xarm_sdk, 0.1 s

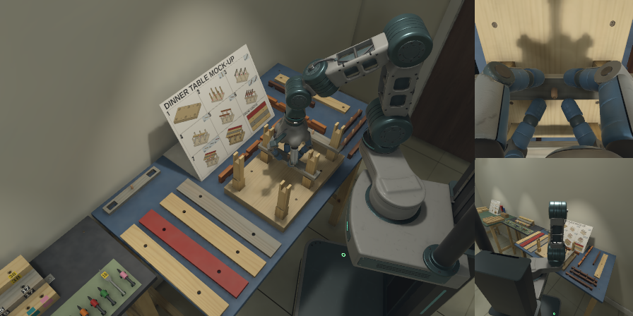R 382 -102 932, 0 0 -100, 33 -95 0, 38, tips 0 -29 158, 30 0 157, 0 28 157, -28 0 158. Base. Camera 342 727 1881, 16 -63 -76, -97 -24 0
arm.set_servo_cartesian([382.2, -101.6, 932.3, 180.0, 0.2, 19.0])
arm.set_gripper_position(201)
arm.move_thumb(0.0, -29.3, 157.6)
arm.move_index(29.8, 0.0, 156.9)
arm.move_middle(0.0, 27.6, 157.0)
arm.move_ring(-27.8, 0.0, 157.6)
base.move(0.0, 0.0, 0.0)

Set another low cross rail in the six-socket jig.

arm.set_servo_cartesian([382.2, -101.6, 924.2, 180.0, 0.0, 19.0])
arm.set_gripper_position(123)
arm.move_thumb(0.0, -18.3, 153.6)
arm.move_index(16.9, 0.0, 151.8)
arm.move_middle(0.0, 13.6, 151.0)
arm.move_ring(-11.8, 0.0, 150.6)
